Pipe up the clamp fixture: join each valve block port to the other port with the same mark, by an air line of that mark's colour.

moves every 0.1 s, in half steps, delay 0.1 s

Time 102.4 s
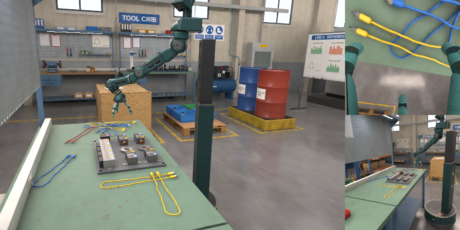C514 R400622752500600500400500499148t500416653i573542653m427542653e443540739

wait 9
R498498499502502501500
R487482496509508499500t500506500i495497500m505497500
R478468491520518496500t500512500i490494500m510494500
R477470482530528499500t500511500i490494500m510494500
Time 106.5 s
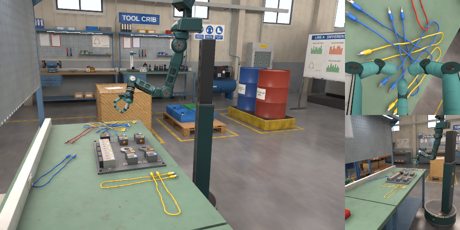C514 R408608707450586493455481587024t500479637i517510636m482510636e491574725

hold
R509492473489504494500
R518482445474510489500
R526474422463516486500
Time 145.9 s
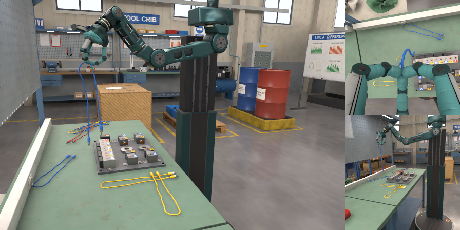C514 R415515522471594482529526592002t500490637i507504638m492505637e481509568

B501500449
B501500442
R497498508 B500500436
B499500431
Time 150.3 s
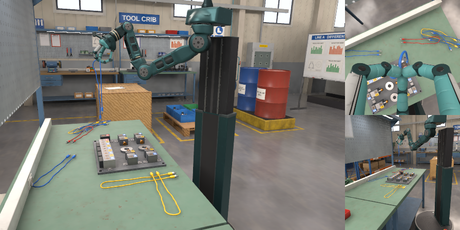C514 R398517622451587502549525584002t500490637i507504638m492505637e464531628

R518504382508460507500
R518506382508460507500
R518506382508460507500
R519504384508460507500
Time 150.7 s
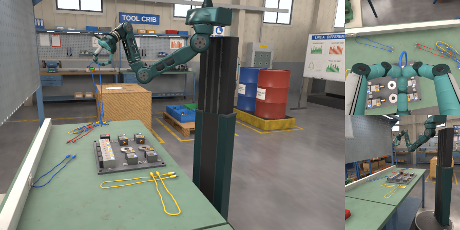C514 R402519595447584492519521596002t500490637i507504638m492505637e464534614

R522506383508460509500
R522506383508460509500
R524506384508458509500
R526506384508460509500
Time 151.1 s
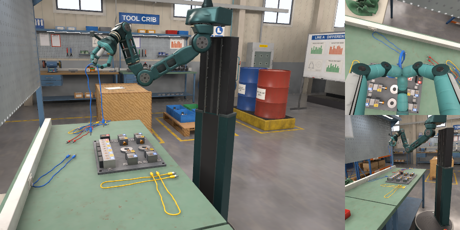C514 R407520569445582482488514598002t500490637i507504638m492505637e465535600

R529508385508460509500
R531508386508460509500
R531508386508460509500
R535508387508460509500
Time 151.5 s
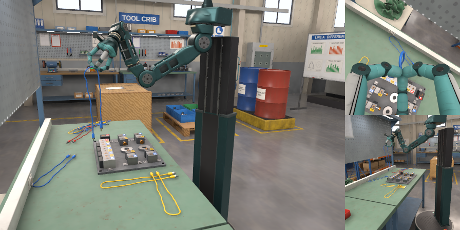C514 R414522543447580470458506591002t500490637i507504638m492505637e468535586

R537510388508460509500
R537510388510462509500
R538512390510462509500
R540520391512460508500
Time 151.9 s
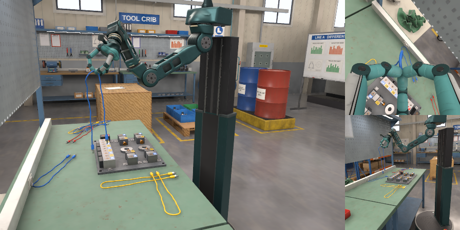C514 R422524518452578461433497574002t500490637i507504638m492505637e472532572

R540524391514458509500
R539534395516458509500
R540542397518456510500
R541552406520454511500
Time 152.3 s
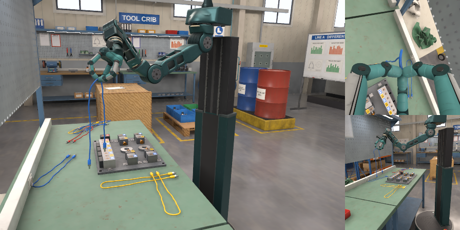C514 R432530494460580455414484549002t500490637i507504638m492505637e477526559

R544556418522454511500
R535546444518464508500
R523528470511478506500
R509512490504490501500
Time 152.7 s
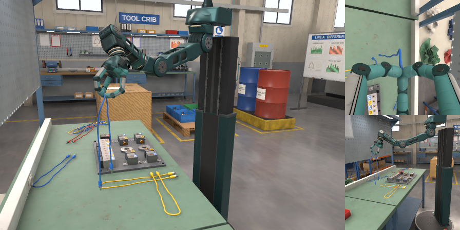C514 R441541476468584457405473516002t500490637i507504638m492505637e482517548

R500502500
R497500503500500500500
R499500502
hold
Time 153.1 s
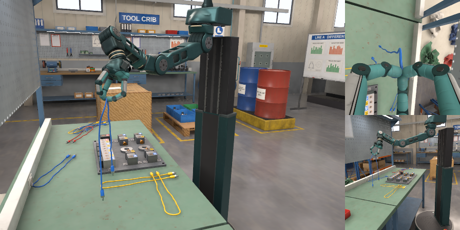C514 R442543475469585457405471511002t500490637i507504638m492505637e483515547

hold
hold
hold
hold
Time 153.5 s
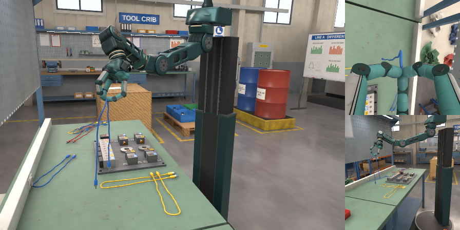C514 R442543475469585457405471511002t500490637i507504638m492505637e483516547

hold
hold
hold
hold
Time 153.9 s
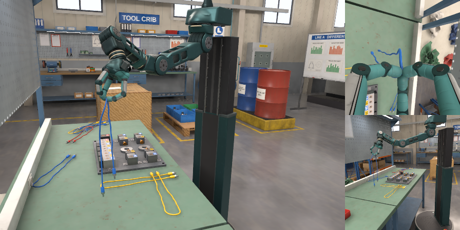C514 R442543475469585457405471511002t500490637i507504638m492505637e483516547

hold
hold
hold
hold
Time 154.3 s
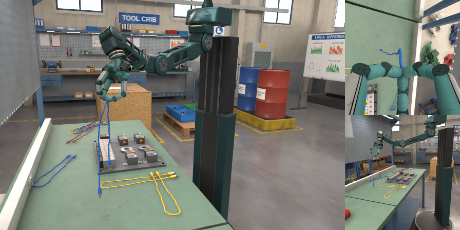C514 R442543475469585457405471511002t500490637i507504638m492505637e483516547

hold
hold
hold
hold
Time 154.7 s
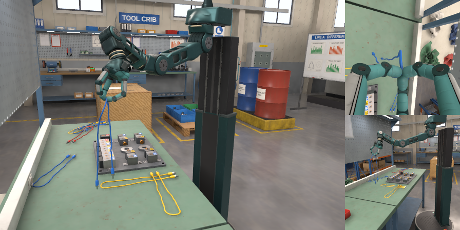C514 R442543475469585457405471511002t500490637i507504638m492505637e483516547

hold
hold
hold
R500500500
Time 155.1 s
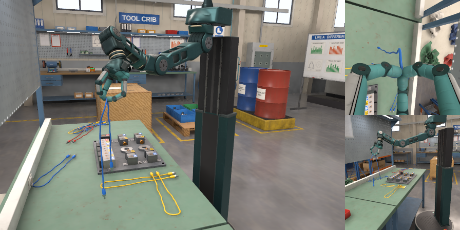C514 R442543475469585457405471511002t500490637i507504638m492505637e483516547

hold
hold
hold
hold
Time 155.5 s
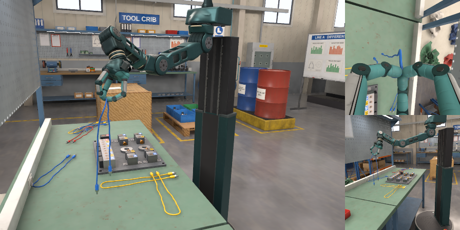C514 R442543475469585457405471511002t500490637i507504638m492505637e483516547

hold
hold
hold
hold
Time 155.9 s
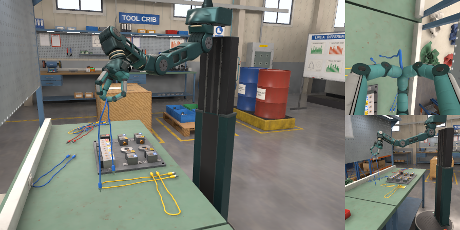C514 R442543475469585457405471511002t500490637i507504638m492505637e483516547

hold
hold
hold
hold
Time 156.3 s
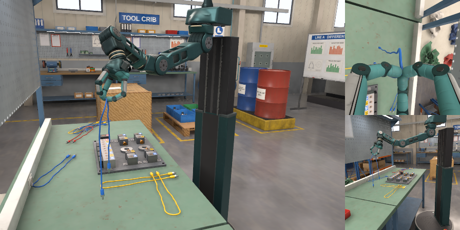C514 R442543475469585457405471511002t500490637i507504638m492505637e483516547

hold
hold
hold
hold
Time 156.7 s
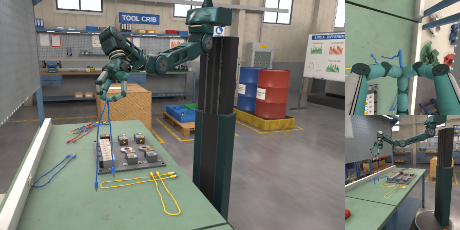C514 R442543475469585457405471511002t500490637i507504638m492505637e483516547

hold
hold
hold
hold
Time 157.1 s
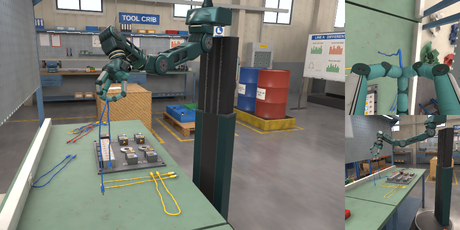C514 R442543475469585457405471511002t500490637i507504638m492505637e483516547

hold
hold
hold
hold
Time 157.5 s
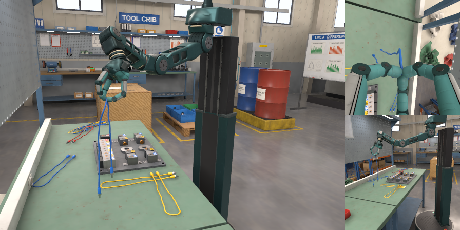C514 R442543475469585457405471511002t500490637i507504638m492505637e483516547

hold
hold
hold
hold
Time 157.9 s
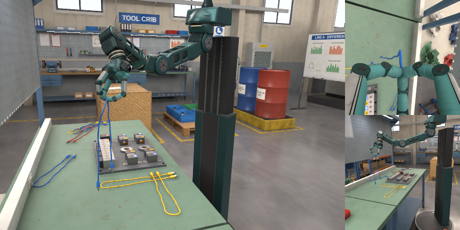C514 R442543475469585457405471511002t500490637i507504638m492505637e483516547

hold
hold
hold
hold
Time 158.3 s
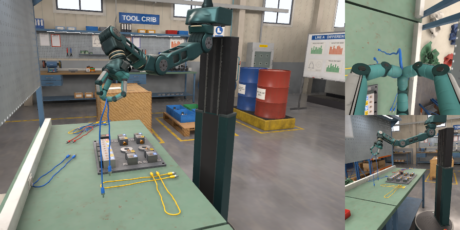C514 R442543475469585457405471511002t500490637i507504638m492505637e483516547

hold
hold
hold
hold
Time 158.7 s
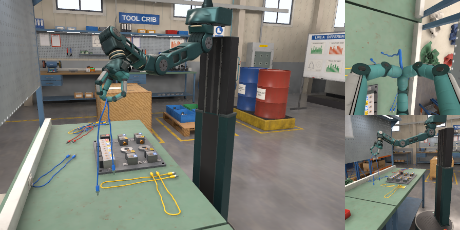C514 R442543475469585457405471511002t500490637i507504638m492505637e483516547

hold
hold
hold
hold
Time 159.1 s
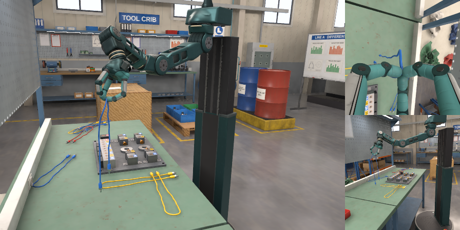C514 R442543475469585457405471511002t500490637i507504638m492505637e483516547

hold
hold
hold
hold
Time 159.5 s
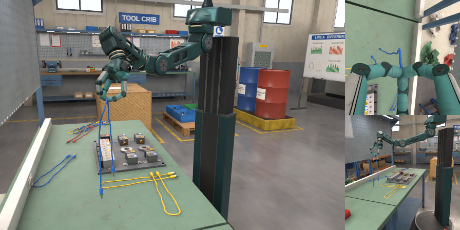C514 R442543475469585457405471511002t500490637i507504638m492505637e483516547

hold
hold
hold
hold
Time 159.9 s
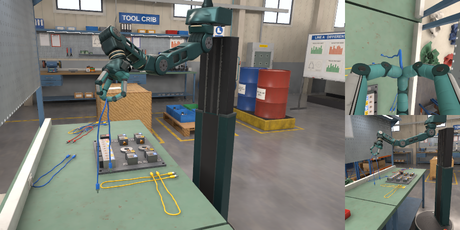C514 R442543475469585457405471511002t500490637i507504638m492505637e483516547

hold
hold
hold
hold
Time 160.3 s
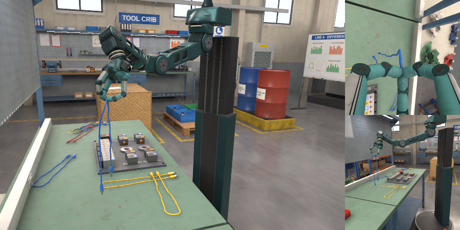C514 R442543475469585457405471511002t500490637i507504638m492505637e483516547

hold
hold
hold
hold
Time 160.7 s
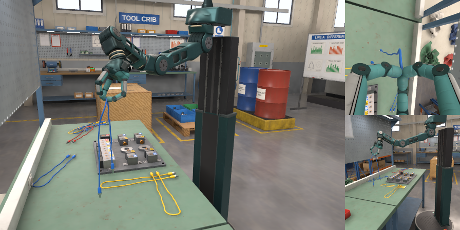C514 R442543475469585457405471511002t500490637i507504638m492505637e483516547

hold
hold
hold
hold
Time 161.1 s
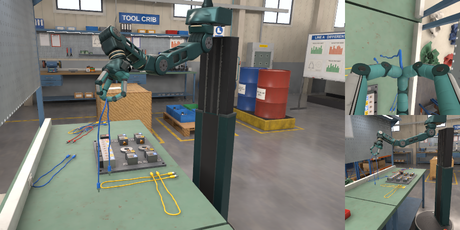C514 R442543475469585457405471511002t500490637i507504638m492505637e483516547

hold
hold
hold
hold
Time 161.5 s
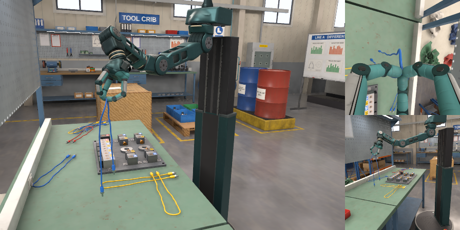C514 R442543475469585457405471511002t500490637i507504638m492505637e483516547

hold
hold
hold
hold
